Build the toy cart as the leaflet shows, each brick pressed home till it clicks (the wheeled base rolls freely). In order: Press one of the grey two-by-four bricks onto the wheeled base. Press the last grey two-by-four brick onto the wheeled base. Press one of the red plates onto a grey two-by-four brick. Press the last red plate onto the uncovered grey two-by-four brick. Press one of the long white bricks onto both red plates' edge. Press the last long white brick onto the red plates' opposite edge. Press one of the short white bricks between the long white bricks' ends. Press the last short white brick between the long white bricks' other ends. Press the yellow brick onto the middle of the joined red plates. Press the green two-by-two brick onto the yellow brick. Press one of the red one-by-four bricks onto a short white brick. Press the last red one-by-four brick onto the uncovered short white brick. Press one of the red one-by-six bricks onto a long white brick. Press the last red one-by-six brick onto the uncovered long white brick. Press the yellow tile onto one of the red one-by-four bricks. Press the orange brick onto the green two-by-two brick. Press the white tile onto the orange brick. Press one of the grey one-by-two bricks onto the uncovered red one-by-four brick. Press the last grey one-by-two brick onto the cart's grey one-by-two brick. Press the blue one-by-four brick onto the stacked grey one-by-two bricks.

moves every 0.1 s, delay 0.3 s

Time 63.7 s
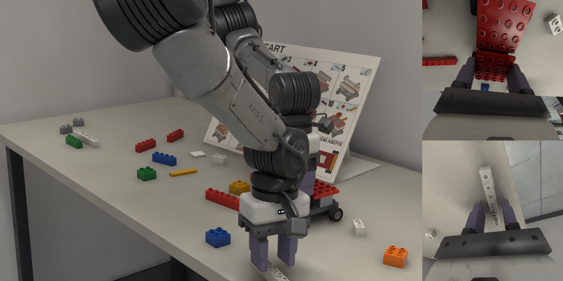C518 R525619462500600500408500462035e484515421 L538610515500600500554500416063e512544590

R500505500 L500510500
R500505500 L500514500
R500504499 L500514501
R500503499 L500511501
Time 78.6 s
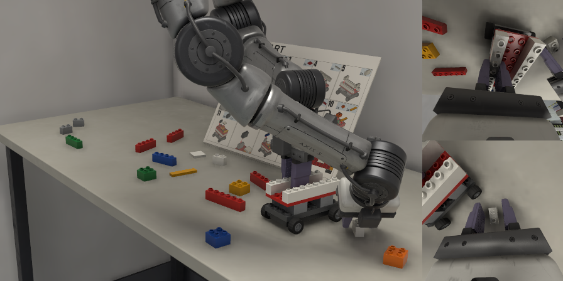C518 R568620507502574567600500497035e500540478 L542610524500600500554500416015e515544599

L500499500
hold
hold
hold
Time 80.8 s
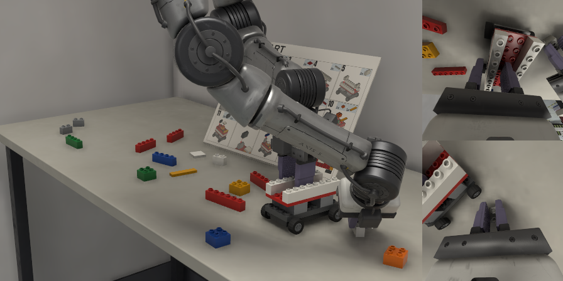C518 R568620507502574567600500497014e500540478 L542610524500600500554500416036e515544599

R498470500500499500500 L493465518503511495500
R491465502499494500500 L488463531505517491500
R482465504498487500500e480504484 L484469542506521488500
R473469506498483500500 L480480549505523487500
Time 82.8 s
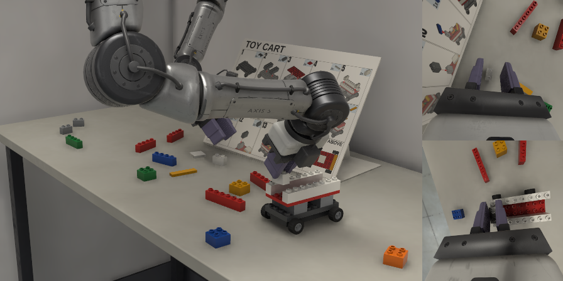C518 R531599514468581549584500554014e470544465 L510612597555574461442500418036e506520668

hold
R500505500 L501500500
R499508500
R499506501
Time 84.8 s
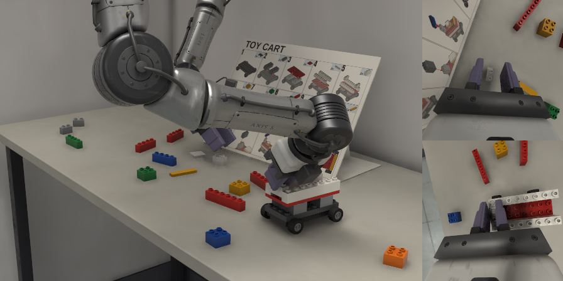C518 R531604514464574556584500554014e473545466 L510614597555574462443500418036e506520667

hold
R499500500500500500500
hold
hold
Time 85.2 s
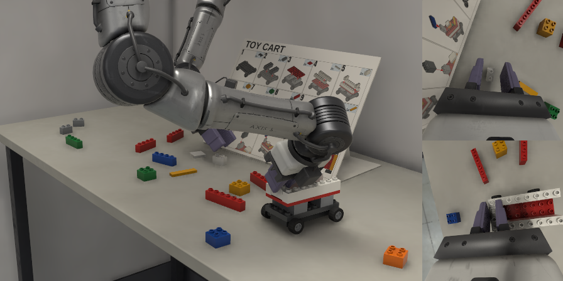C518 R531605514464574556584500554014e473545467 L510614597555574462443500418036e506520667

hold
R500503500 L499505501
R500505500 L498509501500501500500
R500505500 L498510500
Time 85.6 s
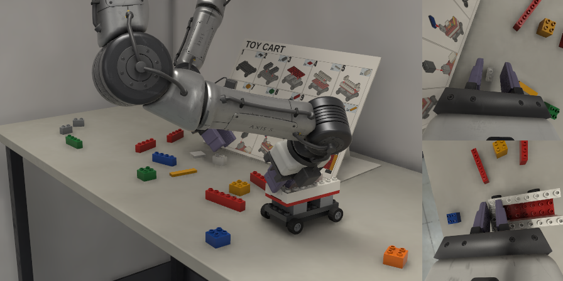C518 R531605514464574556584500554014e473545467 L510614597555574462443500418036e506520667

L499509499
L500508499
L500507500
R498503499 L500505500
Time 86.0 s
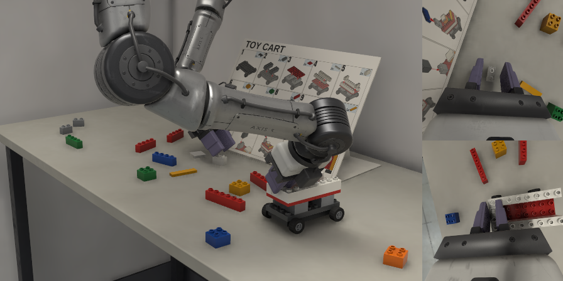C518 R531606514464574557584499554014e473545467 L509617597555574461442500419036e505522666

R498501499 L500504500
hold
hold
hold
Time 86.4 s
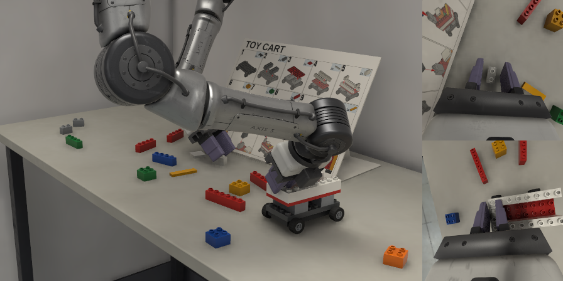C518 R531606514464574557584500554014e473545467 L510620597555574461442500419036e504524664

R500501500500500500538 L500500500500500500464
hold
hold
hold
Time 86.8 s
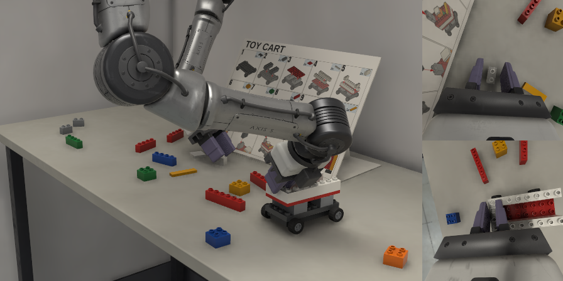C518 R531606514464574557584500554014e473545467 L510620597555574461442500419036e504524664

hold
hold
hold
hold
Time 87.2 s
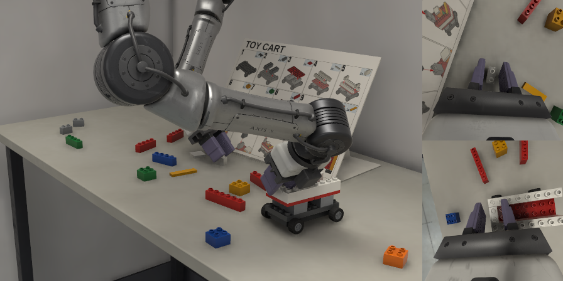C518 R531606514464574557584500554037e473545467 L510620597555574461442500419025e504524664

hold
hold
R499496500500499500500 L500496500
R498488500 L500489500e506494505
R491482502498494498500 L503478495500501501500
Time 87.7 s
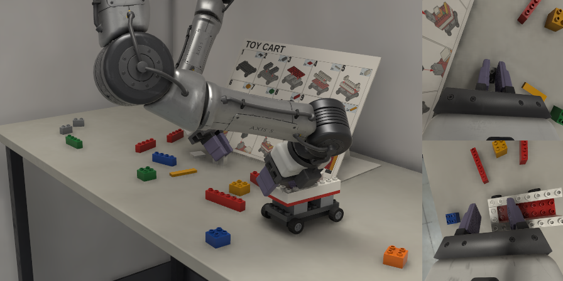C518 R531606514464574557584500554052e473545467 L510620597555574461442500419014e504524664

R482481504494485496500 L509468486500502501500
R476484505492478494500 L516465477500504501500
R474488506493475492500 L521467469501506501500
R474492505493475491500 L525472463501507501500
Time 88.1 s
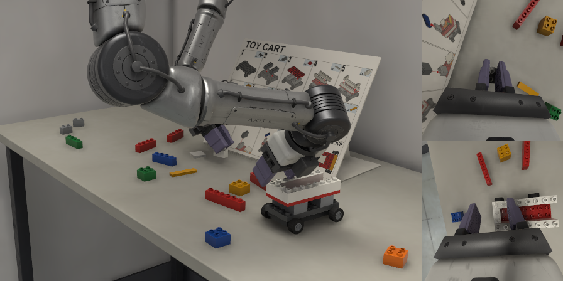C518 R528600515462576552580499560052e472544465 L510613595553575461441500419014e507521666

R474494505493475491500 L526477459501507501500
R475496506495475491500 L527481458501507501500
R476496507496475490500 L528484458501507502500e531506477
R475497507497475490500 L529486458501507502500e533506474
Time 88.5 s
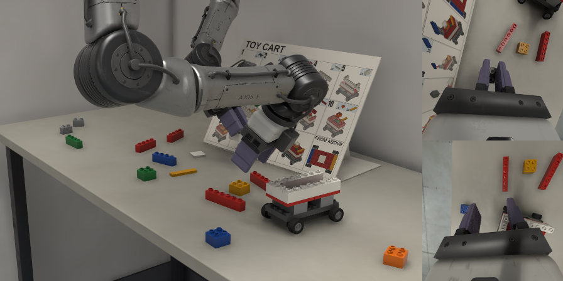C518 R517596517457586527553500585052e469544461 L520600581549576458434500425014e514518667

R475498507498475490500 L529489457501507501500e532505471
R475498507498475489500 L528491456501507501500
R476499507499475489500 L529492456501507501500
R477500508501475489500 L529494457502507501500
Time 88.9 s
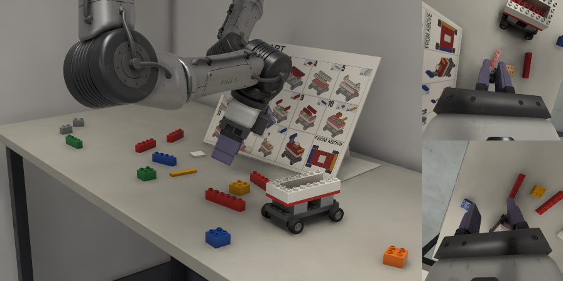C518 R505594520466594505513499599052e467542457 L534593560541578454426500433014e530521654

R476501509502475489500 L529497457502507501500
R476501509503475489500 L529500456501506501500
R475502510504475490500e498497490 L529503457501505501500
R475504510505477491500 L526509462501504501500
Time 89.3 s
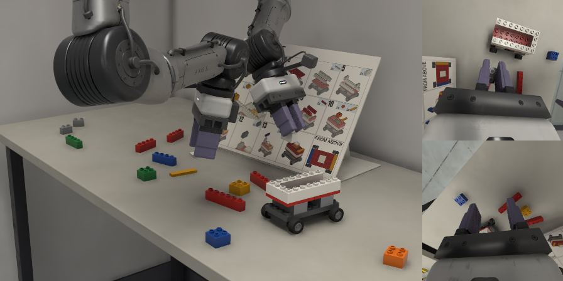C518 R494594524483599496475500597052e464541454 L546590541535580451419500441014e544522638

R474507511505481493500 L520516471
R475510510503488496500 L511519483
R483511506501495498500 L504516494
R493509503 L501510500
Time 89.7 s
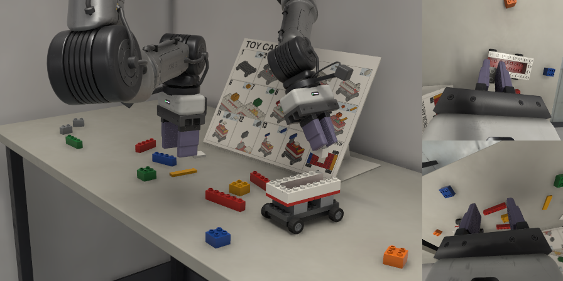C518 R485595528497600498447500585052e463540451 L557593526531581450416500446014e551522625

hold
L499501500
hold
hold
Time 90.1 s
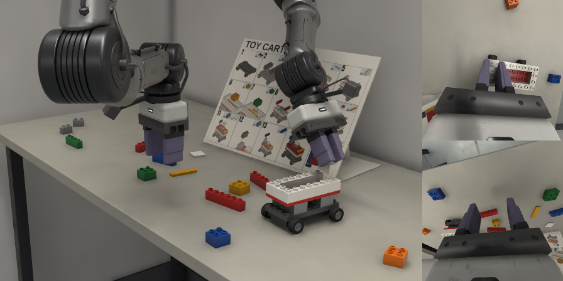C518 R479599530501600500440501580052e460540451 L559599523531581450416500446014e550524618

hold
hold
L500500501
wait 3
L501505500
L501508500
L500507499
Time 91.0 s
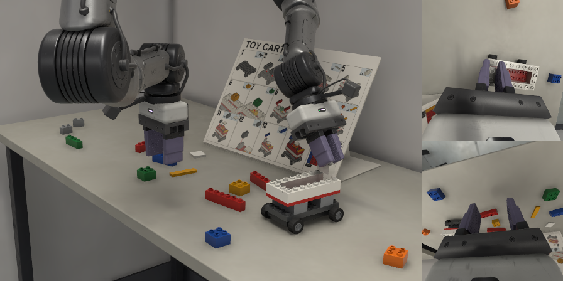C518 R479599530500600500440500580052e460540451 L558599523531581450416500446014e550524619

L501503498500501499500
L501502499499501499500
L500502500498500498500
L499503501495500497500
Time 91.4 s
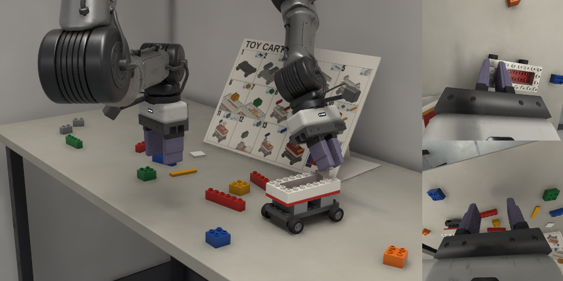C518 R479599530500600500440500580052e460540451 L558602523531581450416500446014e549525617

L499503502492500496500
L499503502494500497500
L499503501
L500502500
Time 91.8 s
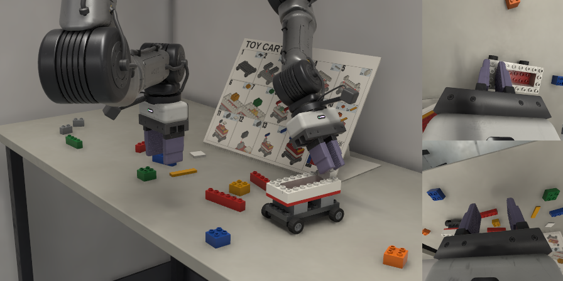C518 R479599530500600500440500580052e460540451 L558603523534577446415500447014e545527620

hold
hold
L500502500
L500503500500499499500
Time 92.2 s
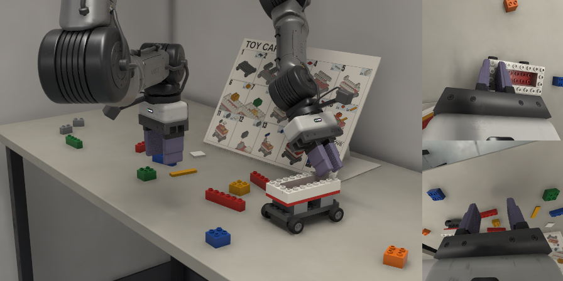C518 R479599530500600500440500580052e460540451 L558604524535574443415499447014e544528621

L500504500
L500504500
L501503500
L501503500
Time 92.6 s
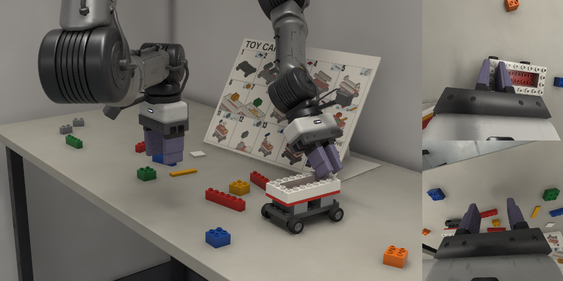C518 R479599530500600500440500580052e460540451 L558605524536574443416500446014e543529620

L500502500
L499500499
hold
hold
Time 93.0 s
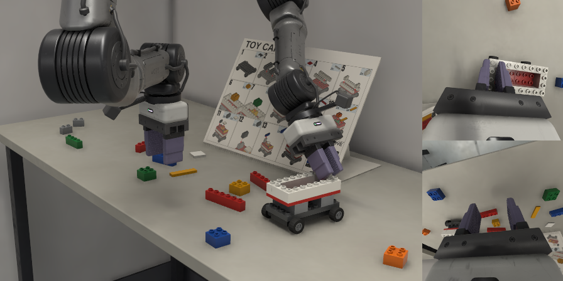C518 R479599530500600500440500580052e460540451 L558606524536574444416500446014e543529620

L501500500
hold
hold
hold
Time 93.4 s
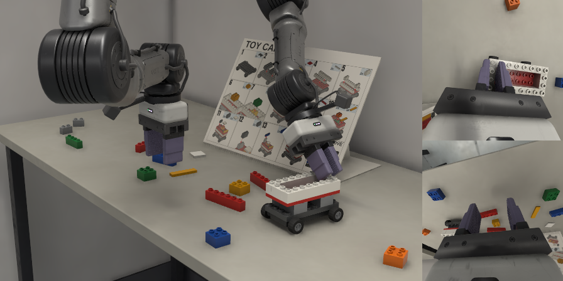C518 R479599530500600500440500580052e460540451 L558606524536574444416500446014e543529620

hold
L500503500
L500505500
L500505500
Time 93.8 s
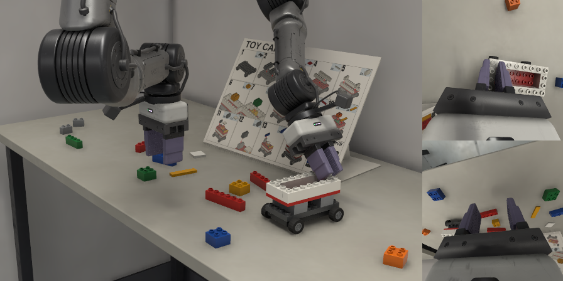C518 R479599530500600500440500580052e460540451 L558606524536574444416500446014e543529620

L500505500
hold
hold
L499503499
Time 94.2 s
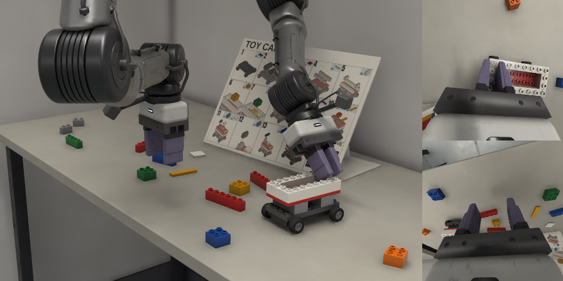C518 R479599530500600500440500580052e460540451 L559606524536574443416500446014e542529620

L499502499
L499501500
L500501500
hold
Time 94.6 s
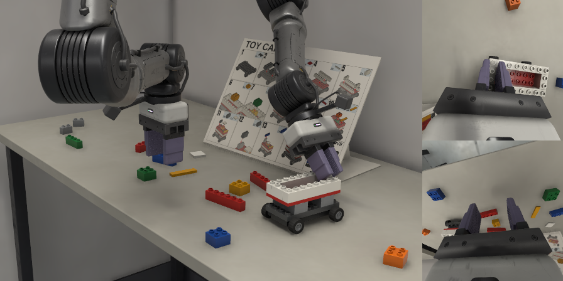C518 R479599530500600500440500580052e460540451 L558606524536574443416500446014e542530620

hold
hold
L500501500500500501538
hold
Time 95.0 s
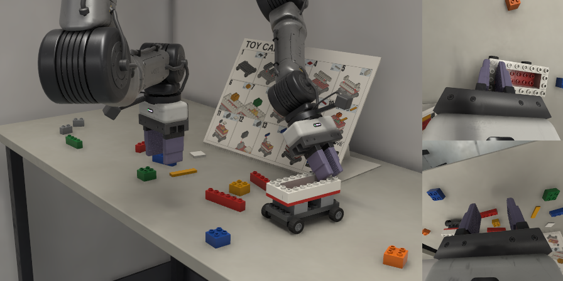C518 R479599530500600500440500580052e460540451 L558606524537574443416500446014e542530620

L500501500
hold
hold
hold
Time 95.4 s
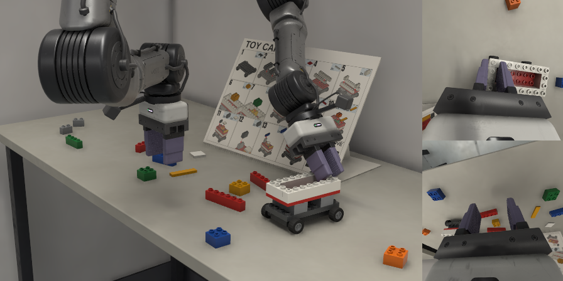C518 R479599530500600500440500580052e460540451 L558606524536574443416500446028e543529620

hold
hold
L500499500
L499491501
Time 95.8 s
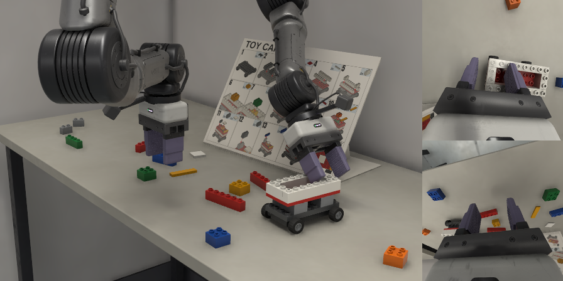C518 R479599530500600500440500580052e460540451 L558606524536574443416500446052e543529620

L494483504
L478480516500497500500
L460483528500494500500
L448491536500491500500
L445500537500490500500
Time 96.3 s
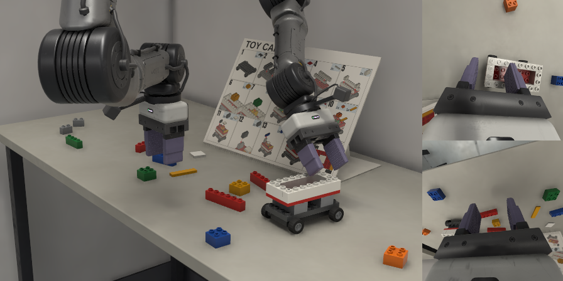C518 R479599530500600500440500580052e460540451 L554600526537574444417500445052e542528625

L445510537500490500500
L448518535500491500500
L460527527500493500500
L474533517500496500500
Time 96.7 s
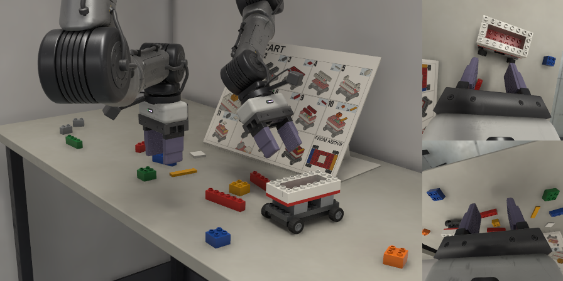C518 R479599530500600500440500580052e460540451 L535598540543574449424500435052e531531636

L488528508
L496519503
L500510501500500500500
hold
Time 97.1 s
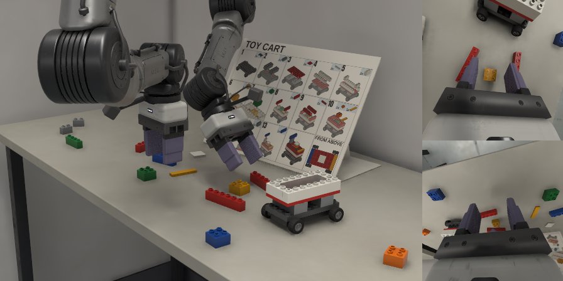C518 R479599530500600500440500580052e460540451 L519611551547574453430500429052e513536642

hold
hold
L499505499
L499511499
L499512499
